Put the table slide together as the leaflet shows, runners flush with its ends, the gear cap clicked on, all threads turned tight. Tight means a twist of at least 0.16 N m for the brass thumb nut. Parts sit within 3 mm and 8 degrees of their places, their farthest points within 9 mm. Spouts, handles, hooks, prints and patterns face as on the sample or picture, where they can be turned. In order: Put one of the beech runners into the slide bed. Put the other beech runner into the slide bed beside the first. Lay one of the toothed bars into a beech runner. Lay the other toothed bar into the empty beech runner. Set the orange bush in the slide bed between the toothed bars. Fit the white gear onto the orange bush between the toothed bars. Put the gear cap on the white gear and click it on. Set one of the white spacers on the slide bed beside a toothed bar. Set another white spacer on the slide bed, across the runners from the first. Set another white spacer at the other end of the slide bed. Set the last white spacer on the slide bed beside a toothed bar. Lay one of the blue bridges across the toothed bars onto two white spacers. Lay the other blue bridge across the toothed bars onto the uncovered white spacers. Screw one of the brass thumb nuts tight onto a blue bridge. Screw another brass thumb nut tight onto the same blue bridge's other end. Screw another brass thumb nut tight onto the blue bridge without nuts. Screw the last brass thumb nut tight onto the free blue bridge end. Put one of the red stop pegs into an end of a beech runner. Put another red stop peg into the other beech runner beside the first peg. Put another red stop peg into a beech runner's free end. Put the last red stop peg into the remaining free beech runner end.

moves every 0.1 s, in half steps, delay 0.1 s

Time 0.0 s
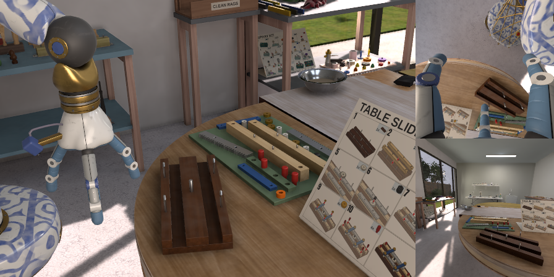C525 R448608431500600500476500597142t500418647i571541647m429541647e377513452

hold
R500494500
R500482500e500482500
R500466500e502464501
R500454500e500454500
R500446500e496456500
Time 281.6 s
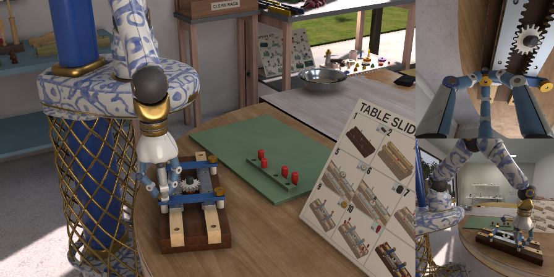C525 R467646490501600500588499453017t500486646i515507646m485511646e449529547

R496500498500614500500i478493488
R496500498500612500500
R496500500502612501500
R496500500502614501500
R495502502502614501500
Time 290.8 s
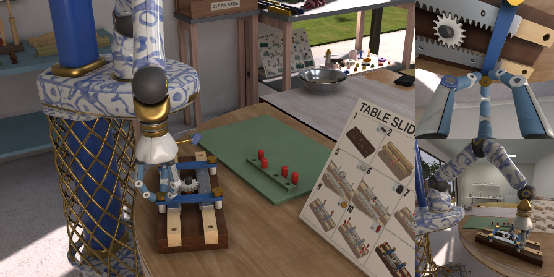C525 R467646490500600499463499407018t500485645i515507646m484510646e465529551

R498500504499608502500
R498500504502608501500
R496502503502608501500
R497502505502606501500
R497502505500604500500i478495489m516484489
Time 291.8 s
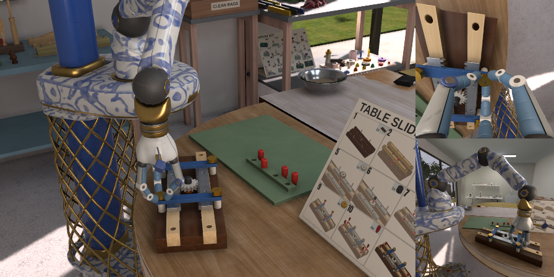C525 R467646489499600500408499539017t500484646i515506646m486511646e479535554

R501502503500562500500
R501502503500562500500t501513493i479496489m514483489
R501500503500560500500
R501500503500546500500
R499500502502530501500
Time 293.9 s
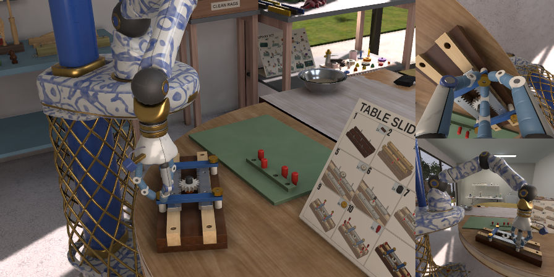C525 R467646490500600500450500587018t500484646i513508646m484510646e484538555

R500500500500538500500
R500500500499546502500
R500500500500498500500
Rt501515492i481496490
hold
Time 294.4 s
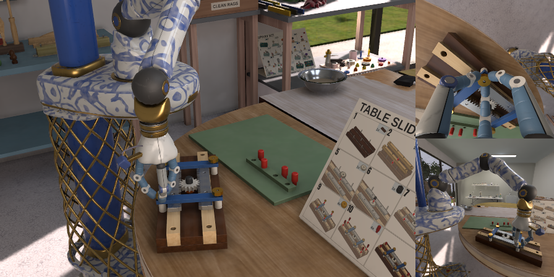C525 R467646490500600500465500594018t500483646i513508646m485510646e485539555

hold
hold
R500500500500518500500t501515492i482494490m513481489
R500500500500534500500
R500500500500542500500
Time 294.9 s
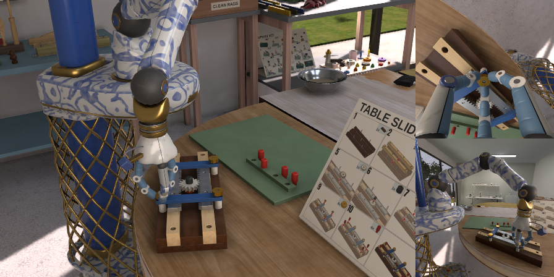C525 R466646490500600501463500593018t500483646i513508646m484510646e485539555

R500500500500544500500
R500500500500492500500t501516492m511479489
hold
hold
hold
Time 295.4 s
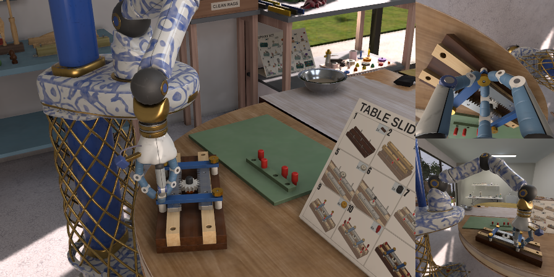C525 R467646490500600500473500596018t500483646i513508646m484509646e486539555

Rt501516492i483494491
Rt501511495i488496494m510487493
Rt500503499i496499499m503496499
Rt500499500i500501500m499500500
Rt500499500i501501500m499500500
Rt500498500m498500500
Rt500498500i501502500m497500500
Rt500495500i506504500m495502500
Ri506504500m494502500
Rm494502500
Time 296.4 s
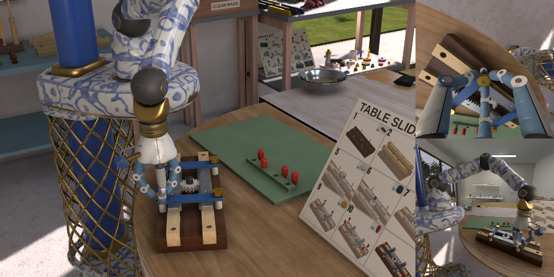C525 R467646490500600501473500596025t500479646i517509647m482511646e486539555

Rm497501500
Rm501500500
R500498500500498500500
R500498500500494500500
R500498500500486500500
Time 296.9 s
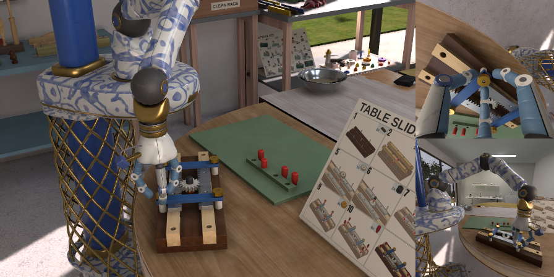C525 R467646490500600501472500596034t500476646i522512647m478513646e486539555

R500498500500472500500
R500498500500444500500
R500498500498420499500
R500498500498406499500
R500498500500404500500
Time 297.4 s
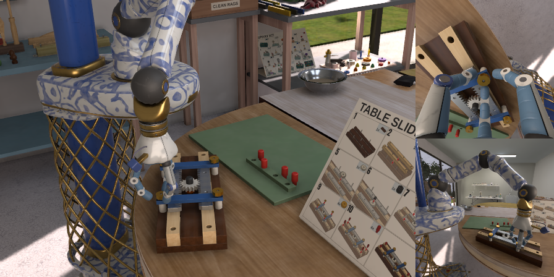C525 R466646490500600500433500574033t500476646i522512647m479513646e483537555

R500498500500404500500
R500498500501412498500
R498498499500446500500
R500500500500480500500
hold
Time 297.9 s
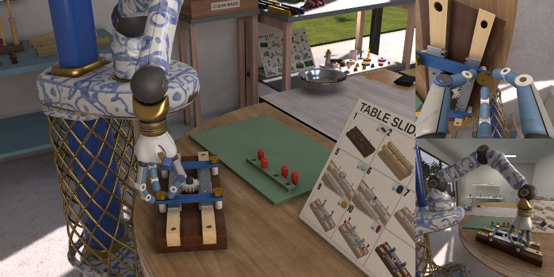C525 R466645490500600500401500516033t500476646i522512647m479513646e477533553

hold
R502502501t500503500i497498500m502499500
R504506500t500505500i495498500m503498500
Ri495498500m503498500
Rt500504500i495497500m503498500
Rt500504500i496497500m503498500
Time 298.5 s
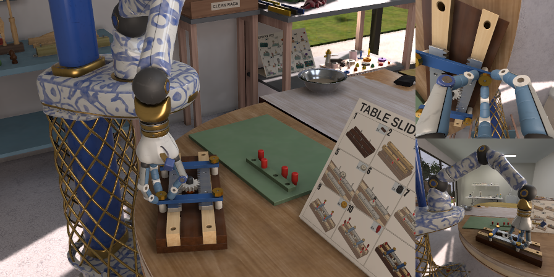C525 R467646490500600500401500515026t500480646i518511647m481511646e477533553

Rt500504500i496497500m504498500
Rt500499500i500500499m504498500
Rt500502499i496497498m502498499
Rt500508496i488493494m509495495
Rt500514494i482489490m516491491
Ri483490491
Rt500514493i482490489m517491490
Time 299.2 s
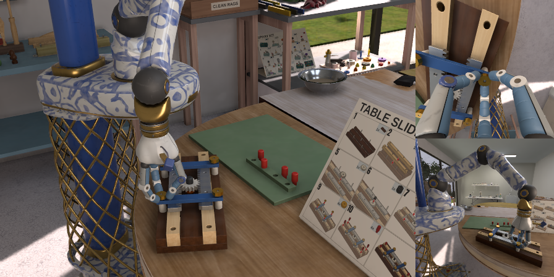C525 R467646490500600500401500516019t500483646i515508647m484509646e477534553

R499500502500504500500t500515493i481489489
R499500502500522500500
R499500502500540500500
R499500502502550501500
R499502502502552501500t500514493i479492488m516489490
R498502499500554500500
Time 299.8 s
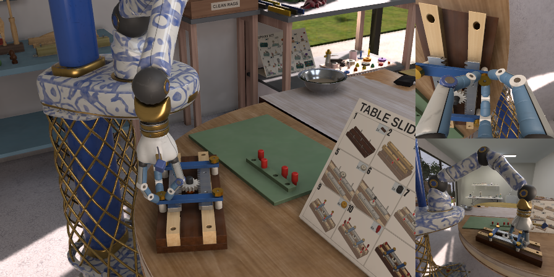C525 R467646490500600500408500538018t500483646i517505647m486511645e479534554

R498500499500554500500i476496488m512486491
R498500499500554500500
R497500501500552500500i475499488m510483491
R497500501500542500500i474501488m509481491
R500500500500482500500i473502488m508479491
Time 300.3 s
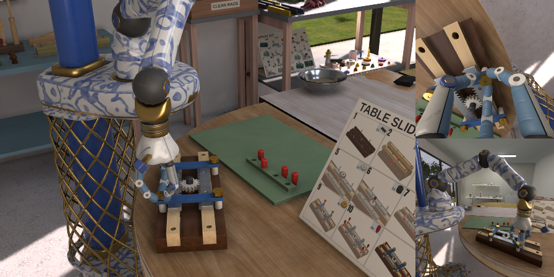C525 R467646490500600500435500576018t500484646i518502646m490514645e483537555

Rt501513494i473503488m507478491
hold
hold
Rt501513493i474503488m510479490
Rt500507497i487499495m507492496
Rt500501500i500499500m501500500
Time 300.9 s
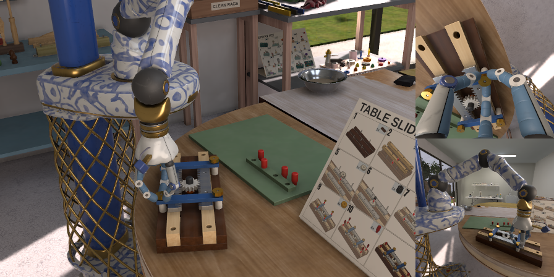C525 R467646490500600499429501570018t500484646i516504646m487512645e482536554

Rt500499500i501500500m499500500
Rt500498500i501501500m498500500
R500500500t500498500i500502500m497500500
Rt500497500i501503500m497500500
Rt500497500i502503500m496501500
Ri502503499m498501500
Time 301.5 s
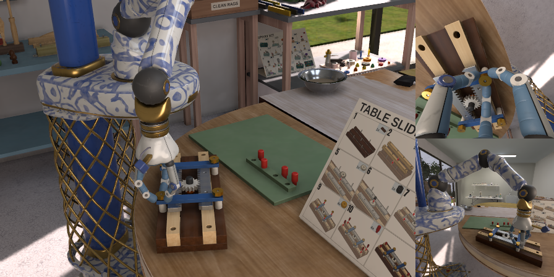C525 R467646490500600500429500570025t500480646i520505647m484514646e482536555

Rm499500500
Rt500499500i501503500m499499500
Ri500504501m498498501
Rt500498501i500504501
Rm498499501
Rt500499500
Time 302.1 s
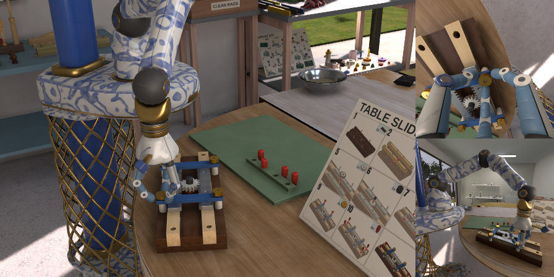C525 R467646490500600500429500571030t500477647i521511647m480512647e482536555

R500496500i500501500
R500488500
R500480500
R500476500
R500480500
hold
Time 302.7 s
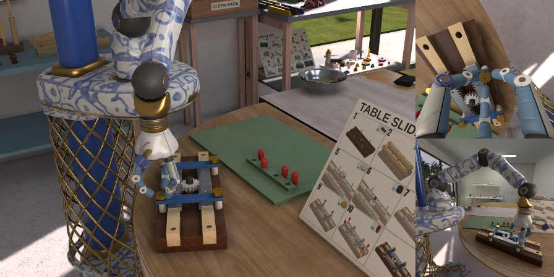C525 R467642490500600499429501571031t500477646i521511647m480512647e482534556

hold
hold
R504488504500498500500t500501500i499500500m501499500
R513478511500496500500t500504499i494497498m505496498
R535476529500488500500t500501500i498499500m502498500
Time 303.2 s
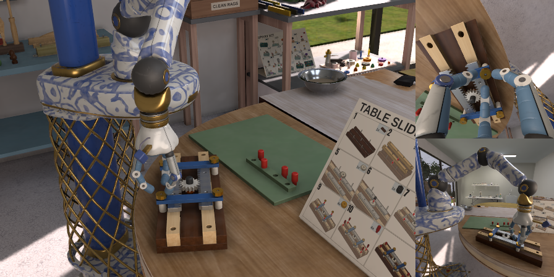C525 R468639491500600500428501570028t500478646i519511646m481511646e482532558

R556482548500482500500t500502500i497498499m503498499
R577492565502476501500t500507498i491495496m509495496
R585500572502472501500t500501500i499499500m501499500
R588506573502470501500t500505498i493496497m507496497
R588508575500472500500t500497502i504503503m495503503
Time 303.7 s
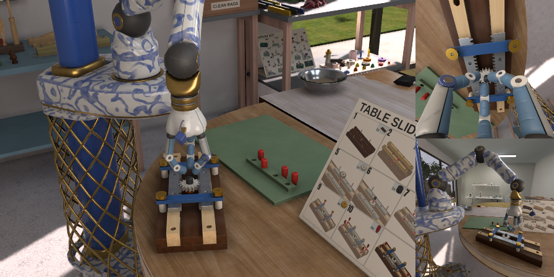C525 R487638507500600500415500552016t500482645i513508645m487507645e490525570

R589512576500472500500
R589514576500472500500
R588516575502470501500
R586516574502472501500
R588518575501472498500i501500500
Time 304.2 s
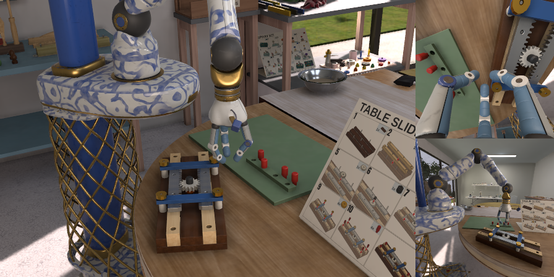C525 R508641524499600500405499531023t500480647i516510647m483510647e497523581

R588520573501472498500
R579522566500474500500
R570524557500478500500
R547522539501484498500
R527518522501492498500
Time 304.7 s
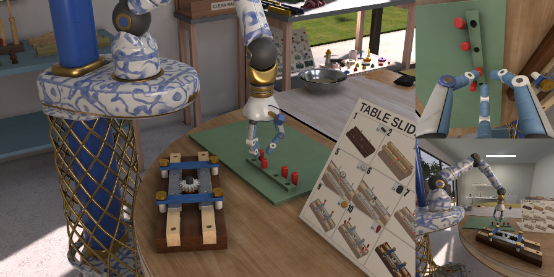C525 R529647541499600500400499509024t500480647i517510647m483510647e505525592

R511510510
hold
hold
hold
R494512499
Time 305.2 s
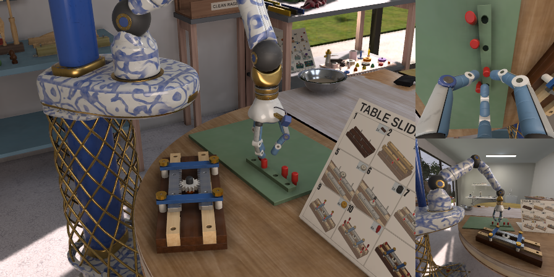C525 R531649543500600500400500507024t500480647i517510647m483510647e506527593

R492526498
R494530499
R498528499500498500500
R500522500
R500514500500500500500
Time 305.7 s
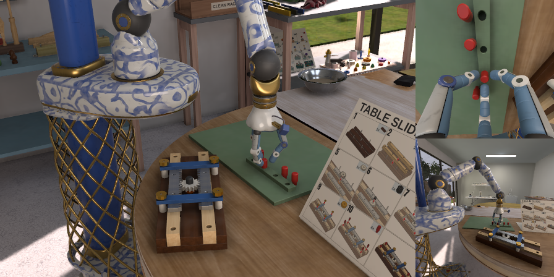C525 R530655543500600500400500507024t500480647i517510647m483510647e507530591

R500506500
hold
hold
hold
Rt500506500i495497500m505497500
hold
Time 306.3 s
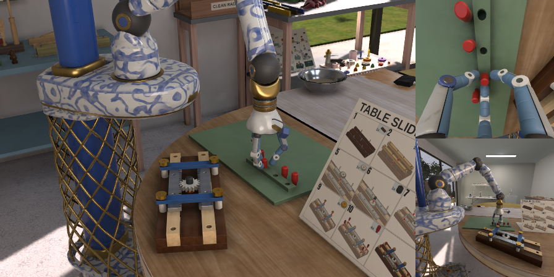C525 R530656543500600500400500507024t500480647i517510647m483510647e508531590

Rt500506500i495497500m505497500
Rt500506500i495497500m505497500
Rt500504498i496498498m504498498
Rt500509495i488493493m512493493
Rt500514491i481489487m519489487
